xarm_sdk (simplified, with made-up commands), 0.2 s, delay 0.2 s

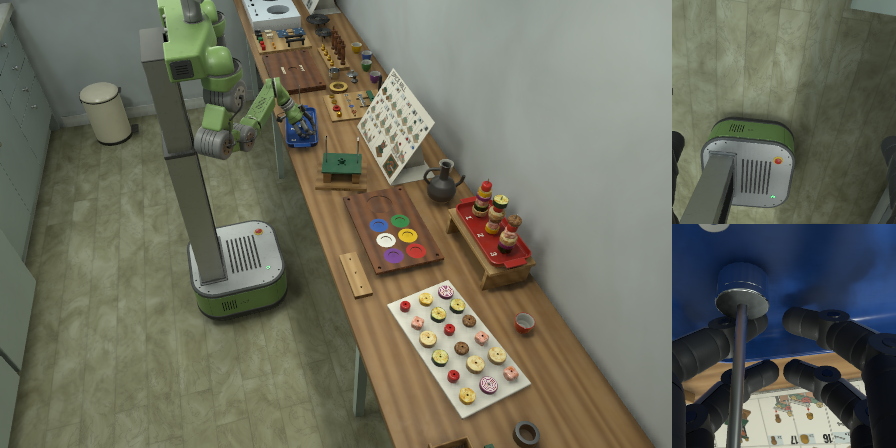R 423 26 884, 53 -21 -82, 40 92 2, 8, tips 18 -17 145, 18 7 143, -18 7 143, -18 -11 143. L 95 751 933, 0 0 -100, 100 10 0, 126, tips 18 74 147, 18 -74 147, -18 -74 147, -18 74 147. Base. Camera 4 -1731 2141, 20 67 -71, 96 -29 0
right.set_servo_cartesian([422.9, 26.5, 884.2, 178.7, 34.8, 155.6])
right.set_gripper_position(54)
right.move_thumb(17.9, -16.7, 144.7)
right.move_index(18.4, 7.3, 143.1)
right.move_middle(-18.4, 6.8, 143.2)
right.move_ring(-18.4, -11.4, 143.3)
left.set_servo_cartesian([94.8, 750.6, 932.8, 180.0, 0.1, 95.5])
left.set_gripper_position(850)
left.move_thumb(18.4, 74.0, 146.6)
left.move_index(18.4, -74.0, 146.6)
left.move_middle(-18.4, -74.0, 146.6)
left.move_ring(-18.4, 74.1, 146.5)
base.move(0.0, 0.0, 0.0)

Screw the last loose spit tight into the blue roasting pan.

right.set_servo_cartesian([423.1, 35.9, 882.7, 178.7, 34.4, 204.4])
right.set_gripper_position(207)
right.move_thumb(18.5, -23.3, 146.7)
right.move_index(18.4, 23.6, 146.8)
right.move_middle(-18.4, 23.0, 146.2)
right.move_ring(-18.4, -23.8, 146.5)
left.set_servo_cartesian([94.5, 750.3, 933.1, 180.0, 0.0, 95.5])
base.move(0.0, 0.2, 0.0)
